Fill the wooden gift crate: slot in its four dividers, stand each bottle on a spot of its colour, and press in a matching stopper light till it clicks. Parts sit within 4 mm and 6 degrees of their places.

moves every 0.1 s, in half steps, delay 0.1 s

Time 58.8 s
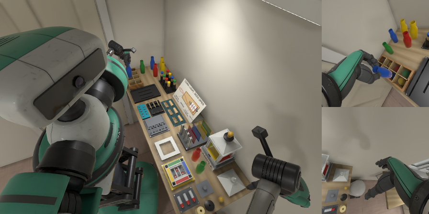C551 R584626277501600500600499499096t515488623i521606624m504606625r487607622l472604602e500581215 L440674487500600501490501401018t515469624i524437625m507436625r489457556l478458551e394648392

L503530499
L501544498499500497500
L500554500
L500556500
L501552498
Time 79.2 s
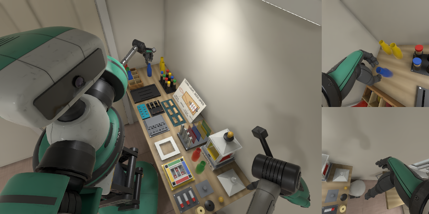C551 R584626277501600500600499499096t515488623i521606624m504606625r487607622l472604602e500581215 L476687512500600500464500407032t515476624i524430625m506430626r490460566l478460559e426652417

L499530508
L501528503t500498501i500501501m500503500
L500520500t500496501i500504501m500505500
L500512500t500496500m500505500
Lt500494500i500507500m500505500
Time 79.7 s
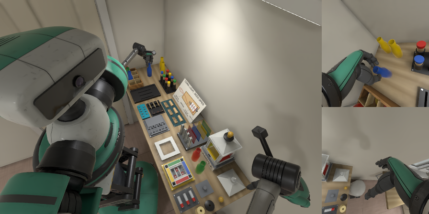C551 R584626277501600500600499499096t515488623i521606624m504606625r487607622l472604602e500581215 L476694513500600499464499407027t515474625i524432626m506433626r490460566l478460559e428653417

Lt500494500i500507500m500506500
Li500507500m500503500
Lt500498499i499503499m500502499
L498496499t501491497i499504498m500504498r500500499
L494476500t502484495i498506497m500507497r500500497l501500498
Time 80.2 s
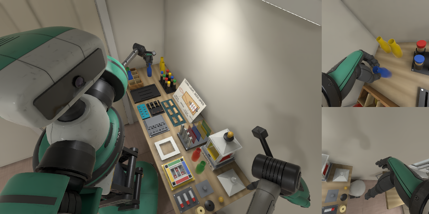C551 R584626277501600500600499499096t515488623i521606624m504606625r487607622l472604602e500581215 L476694513500600499464499407020t515472625i524438626m506436626r490460566l478460559e428653417

L489452500t502485496i499506498
L472438499t501486496r500500497l501499497
L453436498r500500497
L431442500l501500498e462484498
L415450502t501486496i499508498m500508497r500500497l500500498
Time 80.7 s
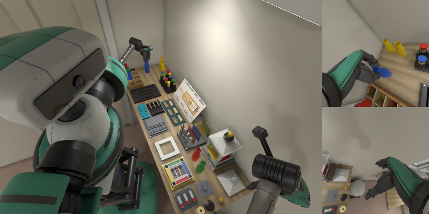C551 R584626277501600500600499499096t515488623i521606624m504606625r487607622l472604602e500581215 L470682513500600500464500407018t515470624i524438625m506436626r490460562l479460556e424651417

L405462500500500500500t500487496i499507498m500507497l500500498
L403476499r500499497l500500498
L416492500t501485496i498508498m499508497r500499497l500499498
L437506500t501487496i498506498m499507497l500499498
L467506502502498501500r500499498l500499498
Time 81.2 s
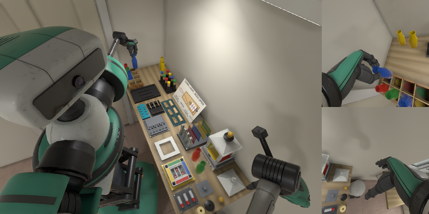C551 R584626277501600500600499499096t515488623i521606624m504606625r487607622l472604602e500581215 L444674513500600500464500407018t515470624i524438626m506437625r490459558l478459553e413649413

hold
L500500500t501487497r500499499
hold
hold
hold
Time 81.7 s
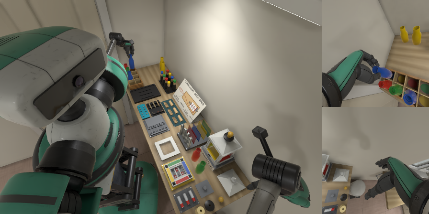C551 R584626277501600500600499499096t515488623i521606624m504606625r487607622l472604602e500581215 L442674513500600500465500406018t515470625i524438625m505437625r490458556l478458551e413649413

hold
L500514500
L502530501499502502500
L500544500
L500552500500500500500
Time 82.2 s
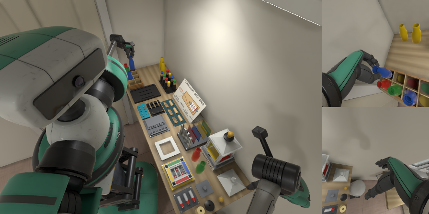C551 R584626277501600500600499499096t515488623i521606624m504606625r487607622l472604602e500581215 L442679513499600500464500407018t515470625i524438625m505437625r490458556l478458551e413650412

L500554500t500487496m501506498r499499499
L501550498
L501540498
L498526499t500490497i499505498m500505498
L498514499t500497499i500502499m500502499
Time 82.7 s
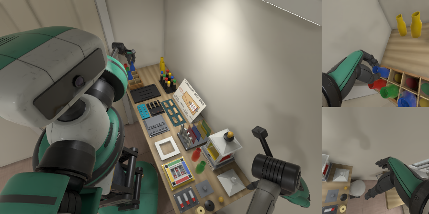C551 R584626277501600500600499499096t515488623i521606624m504606625r487607622l472604602e500581215 L442692513500600500464500407018t515470624i524438625m507437626r489457556l478458551e415653410

Lt500501500i500499500m499500500
Lt500501500i500498500m500499500
L500502500t500501500i500498500m500498500
Lt500502500i500497500m500497500
Lt500505500i500494500m500494500r500501502l500501501
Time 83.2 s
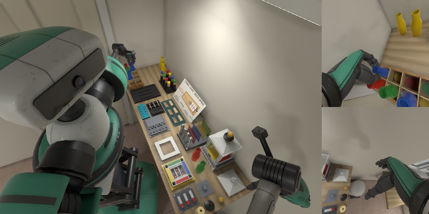C551 R584626277501600500600499499096t515488623i521606624m504606625r487607622l472604602e500581215 L442693513500600500464500407023t514473624i524435625m506434625r489457556l478458551e415653410

Li500494500l500500503
Lm500497500r501502506l500501504
L500494500r500501504l501503504
L504476502l501502504
L511458505r500500502l501501504
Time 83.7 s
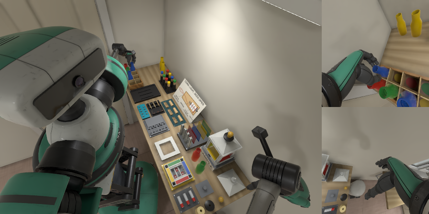C551 R584626277501600500600499499096t515488623i521606624m504606625r487607622l472604602e500581215 L442691513500600500464500407033t514477624i524429625m506430626r490459561l478461556e415653410

L529456509503500499500r500500502
L551464518507500499500t501500500r500500502
L574476526510500496500r500500502
L592488533511500494500r500500502l500500501
L600500536512500496500r500500502
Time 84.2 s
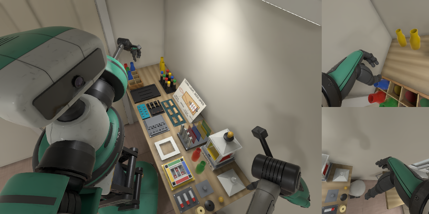C551 R584626277501600500600499499096t515488623i521606624m504606625r487607622l472604602e500581215 L458683519503600507464507407033t515477625i524429625m506430626r490459564l479461559e421651415

L603504538513500495500
L604510536513500495500
L604512536515502495500
L606514537515502495500
L604514536513500495500
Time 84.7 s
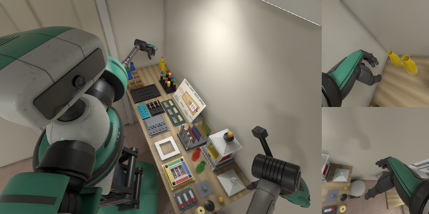C551 R584626277501600500600499499096t515488623i521606624m504606625r487607622l472604602e500581215 L484685529506598517464519409033t515477625i524429625m506430626r490459565l478461560e434650422

L587512531513500495500
L566508523510500496500
L539506511
L512502503503500499500
L500500500
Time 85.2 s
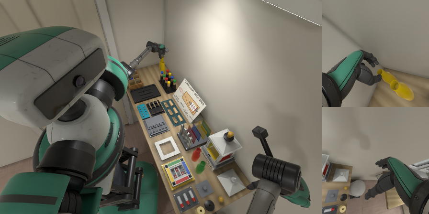C551 R584626277501600500600499499096t515488623i521606624m504606625r487607622l472604602e500580215 L502688535509596525465527410033t515477625i524429625m506430626r490459565l478461560e449645427

hold
hold
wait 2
L501512498
L501526498501500498500
L500530500
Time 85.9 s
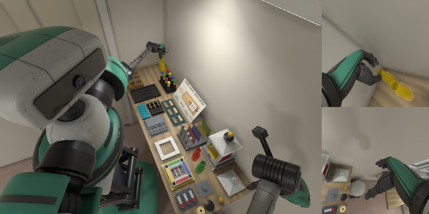C551 R584626277501600500600499499096t515488623i521606624m504606625r487607622l472604602e500581215 L502689535510596526465527410033t515477625i524429625m506430626r490459565l478461560e449645426

L500528500t500497500i500502500m500503500
L500520500t500495500i500505500m500506500
L500512500t500495500
Lt500495500i500505500m500506500
Lt500495500i500505500m500506500
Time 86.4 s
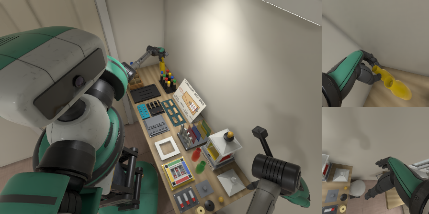C551 R584626277501600500600499499096t515488623i521606624m504606625r487607622l472604602e500581215 L502695535510596526465528410024t515473625i524434625m506435626r490459565l478461560e451645426

Lt499500500i500505500m500501500
Li500505500m500500499
L498496499t500493498i499501499m500504498
L495476496t501486496i499503498m500507497r500500498l501500498
L490452494t502484496m500508498r500500497
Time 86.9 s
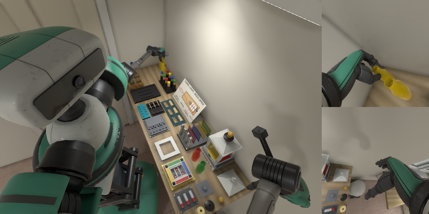C551 R584626277501600500600499499096t515488623i521606624m504606625r487607622l472604602e500581215 L502694535510596526465528410020t515473625i524438625m506437625r490459565l478461560e450646426

L472440484498500499500i499505499l501499497
L453438472t501487497r500500497
L434446460497500501500m499508497r500500497l501500497
L419454454497500503500t501485496i499507498m499509496l500500498
L413462449t501483495m500510496r500500497l500500498
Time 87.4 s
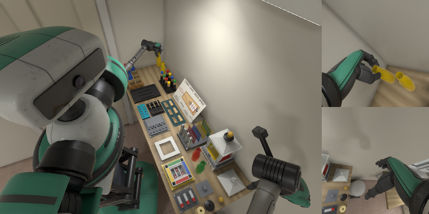C551 R584626277501600500600499499096t515488623i521606624m504606625r487607622l472604602e500581215 L490679528510596524465526410019t516471624i524437625m506437626r490459561l479460556e434652420

L413466449497500501500i499507497l500500498
L413470449496500500500i499507498r500499497l500499498e435512458
L411472449495500502500t501482494l500499498
L410478446495500502500
L412486447
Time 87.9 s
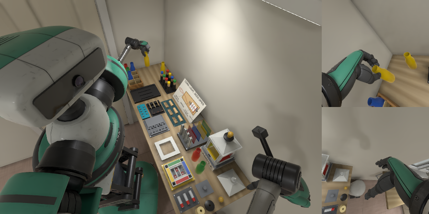C551 R584626277501600500600499499096t515488623i521606624m504606625r487607622l472604602e500580215 L469671515509597522465524410018t516471624i524438625m507437626r490459558l478460553e420655410

L420500452497500501500t501483495r500499499l500499499
L430514459497500503500
L449526471
L466532482497500501500
L482524491
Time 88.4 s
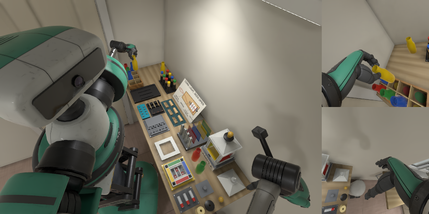C551 R584626277501600500600499499096t515488623i521606624m504606625r487607622l472604602e500580215 L449672503508598521465522409018t516470624i524438625m507437626r490458556l478458552e410658397

hold
hold
hold
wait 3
L502514501499500502500
L502530501500498504500
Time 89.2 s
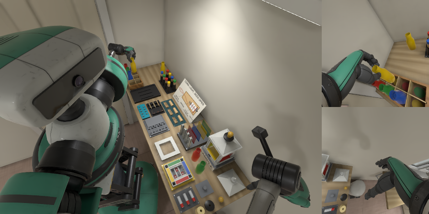C551 R584626277501600500600499499096t515488623i521606624m504606625r487607622l472604602e500580215 L446676502507598520465521409018t516470624i524438625m507437626r490458556l478458552e409659395

L502544501
L501552498
L499554497
L498550499
L500540500
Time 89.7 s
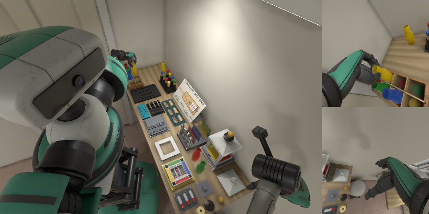C551 R584626277501600500600499499096t515488623i521606624m504606625r487607622l472604602e500580215 L447687502505598520465520409018t516470624i524438625m507437626r490458556l478458552e411661392

L500528500t500487496i499505498m499507497r500499499
L500514500t500496499i500502499m500503499r500499500
Lt500501500i500499500m500499500r500501500
Lt500501500i500498500r500501500
Lt500501500i500498500m500498500
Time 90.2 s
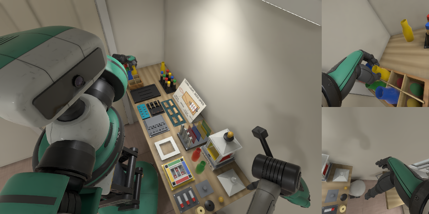C551 R584626277501600500600499499096t515488623i521606624m504606625r487607622l472604602e500580215 L447694502505598520465521409021t516472625i524437625m507436626r490458556l478458552e412662391

L500502500t500502500i500497500m500497500
Lt500505500i500495501m500493500r500500502l500501501
Lt500505500i500495501r500501504l500502504
Lt500503500i499496500l500501503
L500494500m500499500r500501506l501502504
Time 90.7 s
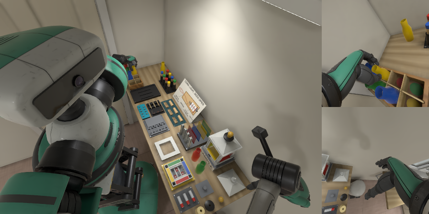C551 R584626277501600500600499499096t515488623i521606624m504606625r487607622l472604602e500580215 L447694502505598520465520409032t515477625i524431626m507429626r491459559l478460554e412662391

L502474501l501502503
L507450503500502500500m500501499r500500504l501501503
L523442507499504502500
L540448512497506503500r499500502l500500501
L563462519492508503500l500500501
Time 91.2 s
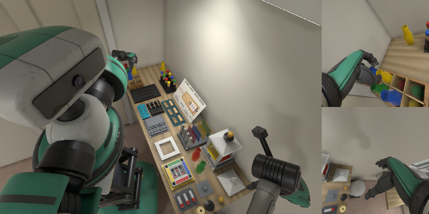C551 R584626277501600500600499499096t515488623i521606624m504606625r487607622l472604602e500580215 L450684503505598519463520409033t515477625i523430625m507430625r491459564l479461558e412660396

L585476526492512503500l500500501
L598492529492514503500r500500501l500499501
L604504531490514504500
L608512533490514504500
L608516533490514503500
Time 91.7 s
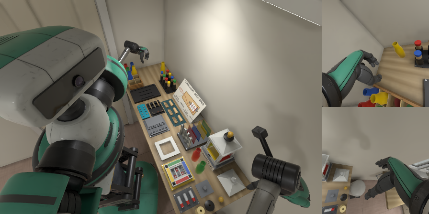C551 R584626277501600500600499499096t515488623i521606624m504606625r487607622l472604602e500580215 L472681509503599511453511412033t515477625i523430625m507430625r490460566l478461559e421655411

L606518530490514503500
L605518530490514503500
L589514525491512501500
L567510521494508500500
L537506511497504501500
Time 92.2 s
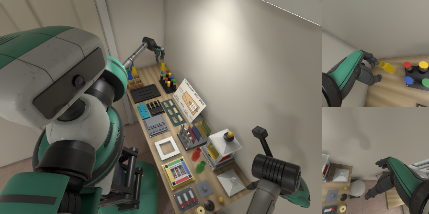C551 R584626277501600500600499499096t515488623i521606624m504606625r487607622l472604602e500580215 L499686517500600501442501418033t515477625i523430625m507430625r490460566l478461559e440644427

hold
hold
hold
hold
hold
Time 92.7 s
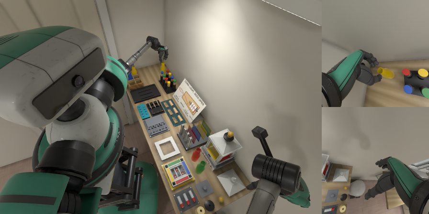C551 R584626277501600500600499499096t515488623i521606624m504606625r487607622l472604602e500580215 L504686518500600499441499419033t515477625i523430625m507430625r490460566l478461559e445642429

hold
L500500500
hold
hold
L500512500
L501526498
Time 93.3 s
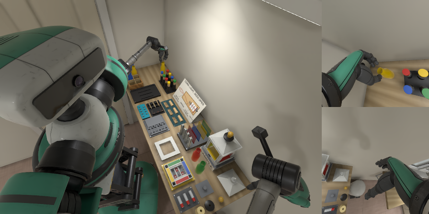C551 R584626277501600500600499499096t515488623i521606624m504606625r487607622l472604602e500580215 L504686518500600499441499419033t515477625i523430625m507430625r490460566l478461559e445642429

L501532498
L502528501t500497500i500502500m500502500
L500520500t500495500i500504500m500504500
L500510500t500495500i500504500m500504500
L498504499t499495500i500504500m500504500
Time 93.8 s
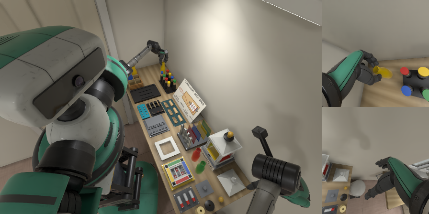C551 R584626277501600500600499499096t515488623i521606624m504606625r487607622l472604602e500580215 L504694518500600499441499419027t516474625i523432625m507432625r490460566l478461559e446643428

Lt499495500i500504500m500504500
L500500500i500504500m500505500
Lt500501500i500505500m499500500
L500496500i500505500m500499500
L496474494t500495499i500501500m500502499
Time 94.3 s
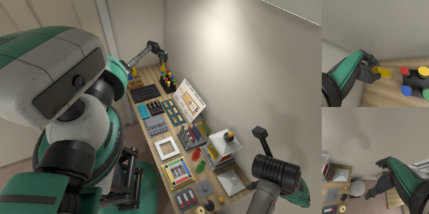C551 R584626277501600500600499499096t515488623i521606624m504606625r487607622l472604602e500580215 L504694518500600500441499419021t515472625i524437625m507435626r490460566l478461559e446643428

L492448488t501487497i500502499m500506498r500500498l501500499
L480438470t501485496r500500497l501500497
L465440449i499505498m500506498
L445450432t501486496i499506498m500508498r500500497
L434460423500500500500t501486496i498508498m500509497r500500497l501499498
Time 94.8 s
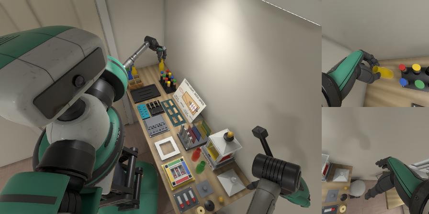C551 R584626277501600500600499499096t515488623i521606624m504606625r487607622l472604602e500580215 L498681510500600500441500419018t515469624i524437625m507435625r490460563l479461557e434649422

L424468422t502484495i498508497m499510496l501499498
L419472424t502483495r500500497l500500498
L415476429l500500498
L411478433r500499497l500500498
L406478440e440510441
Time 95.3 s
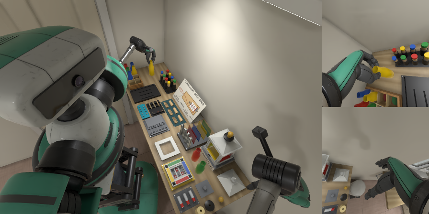C551 R584626277501600500600499499096t515488623i521606624m504606625r487607622l472604602e500580215 L479673492500600501441501419018t515469624i523438625m506436625r490460560l479460554e419656409

L403480447r500499498l500499498e444504441
L401492456e454504438
L406506462498500499500r500499498e461504437
L421524472
L442530483
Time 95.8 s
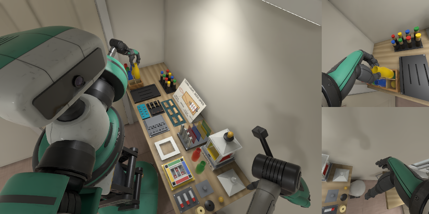C551 R584626277501600500600499499096t515488623i521606624m504606625r487607622l472604602e500581215 L451671477501600500441501419018t515469624i523438625m506436625r490458557l478459551e404658388

L469520492t501482495r499499499l500499499
L491508496
hold
hold
hold
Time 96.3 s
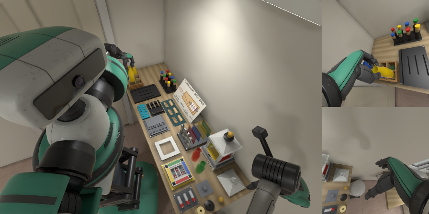C551 R584626277501600500600499499096t515488623i521606624m504606625r487607622l472604602e500581215 L445674476501600500441500419017t515469625i523438625m506436625r490457556l478458551e403659385

hold
hold
L500510500502500505500
L503522499505500509500
L503534499505498509500
L501544498504500506500
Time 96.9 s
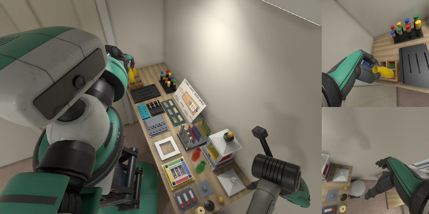C551 R584626277501600500600499499096t515488623i521606624m504606625r487607622l472604602e500581215 L446679476496600502442500419017t515469625i523438625m506436625r490457556l478458551e403660383

L501554498
L501560498
L500550500
L498534499t500487496i499506499m500507498
L500516500t500496499i500502499m500502499
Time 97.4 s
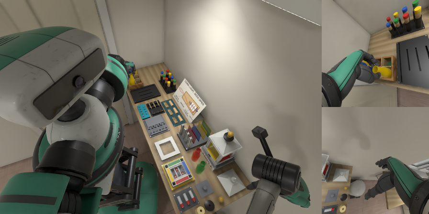C551 R584626277501600500600499499096t515488623i521606624m504606625r487607622l472604602e500581215 L446692476495600503441500419018t515469625i523437625m506436625r490457556l478458551e405662379

L500506500t500501500i500499500m500499500
Lt500501500
Lt500501500i500498500m500498500
Lt500502500i500497500m500497500
Lt500506500i500494500m500494500r500501502l500501501
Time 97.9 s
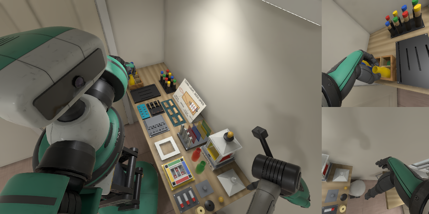C551 R584626277501600500600499499096t515488623i521606624m504606625r487607622l472604602e500581215 L446693476495600503441500419023t515472625i524435625m506434625r490457556l478458551e405662378

Li500494500r501503503
Li500496500m500498500r500502506l501502505
L500494500t501501499r500501504l501501504
L505476498r500500503l501501506
L512454496r500499504
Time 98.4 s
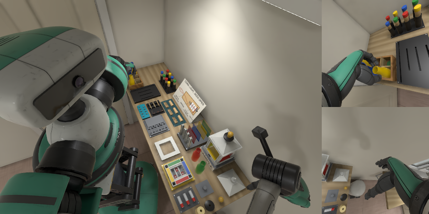C551 R584626277501600500600499499096t515488623i521606624m504606625r487607622l472604602e500581215 L446691475495600504441500419032t515477624i524430625m506430625r490460561l478460556e405662379

L529448486500502500500l501501504
L550452477500504500500l500500502
L574462466498506499500r500500502l500500501
L591472457498508499500
L598482451498508499500
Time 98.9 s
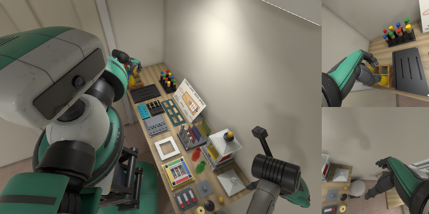C551 R584626277501600500600499499096t515488623i521606624m504606625r487607622l472604602e500581215 L462679468495600504438500422032t515477624i524430625m506430625r490459565l478461559e407662382

L597490447498508499500
L596492444498510499500
L594492439498510499500
L593494436498510499500
L589494435498510499500e510496528
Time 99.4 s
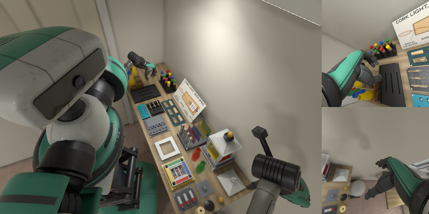C551 R584626277501600500600499499096t515488623i521606624m504606625r487607622l472604602e500581215 L488677452496600503431499427032t515477624i524430625m506430625r490459566l478461559e415666385

L587494430498510499500e499488539
L584494426499510497500e518498531
L581494423499510497500e535510521
L578494419498510499500e544512518
L575492416498510499500
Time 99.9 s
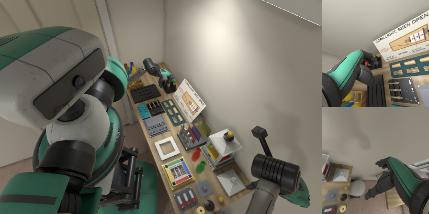C551 R584626277501600500600499499096t515488623i521606624m504606625r487607622l472604602e500581215 L510676431496600502425499434032t515477624i524430625m506430625r490459566l478461559e421666393

L571492415499510497500
L568494411499510497500
L563494409498510499500
L559494407498510499500
L556494404496510498500
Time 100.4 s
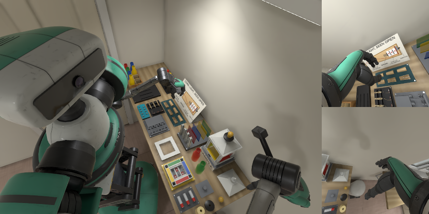C551 R584626277501600500600499499096t515488623i521606624m504606625r487607622l472604602e500581215 L528674406497600502419499441032t515477624i524430625m506430625r490459566l478461559e437669395

L551494400496510498500
L549494397498510499500
L544494397498508499500
L538494395498508499500
L535494393498510499500
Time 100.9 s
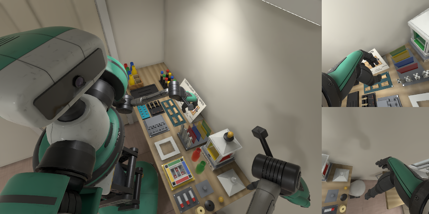C551 R584626277501600500600499499096t515488623i521606624m504606625r487607622l472604602e500581215 L541673378498600501415499448032t515477624i524430625m506430625r490459566l478461559e454671388

L533494392499510497500
L529494391497510497500e550498462
L525496391496510498500e552492474
L521506396498508499500e551486486
L516518403498508499500e536490480
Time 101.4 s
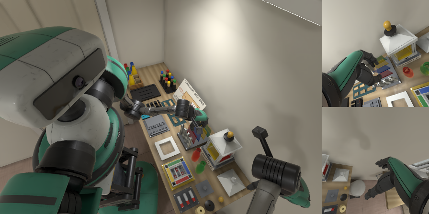C551 R584626277501600500600499499096t515488623i521606624m504606625r487607622l472604602e500581215 L548672351499600500411500455032t515477624i524430625m506430625r490459566l478461559e466671380

L511536420498506499500e513500473
L507550440498504499500e498506480
L504558463498504499500e494502509
L502556484e493498523
L502534496e494500515
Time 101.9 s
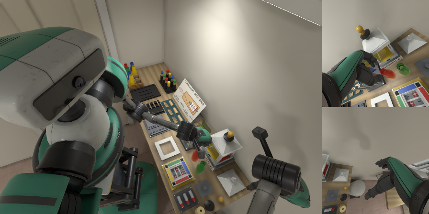C551 R584626277501600500600499499096t515488623i521606624m504606625r487607622l472604602e500580215 L550685334500600500409500459032t515477624i524430625m506430625r490459566l478461559e470670378

hold
L498500499
hold
hold
hold
hold
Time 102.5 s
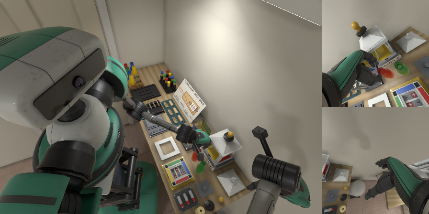C551 R584626277501600500600499499096t515488623i521606624m504606625r487607622l472604602e500581215 L550686334500600500409500459032t515477624i524430625m506430625r490459566l478461559e470670379

L501512498
L500526496
L499530497
L500526500t500499500i500501500m501502500
L499520502t500496500i500503500m501505500
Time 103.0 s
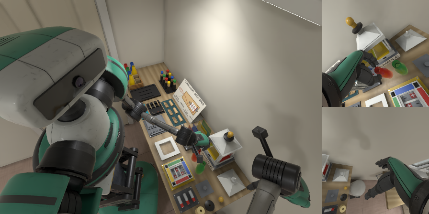C551 R584626277501600500600499499096t515488623i521606624m504606625r487607622l472604602e500581215 L550692333500600500409500459032t515477624i524430625m506430625r490459566l478461559e468670379

L500512500
Li500504500m500505500
L500500500t500497500i500503500m500505500
Li500504500m500505500
Lt499502500i500504500m499500500
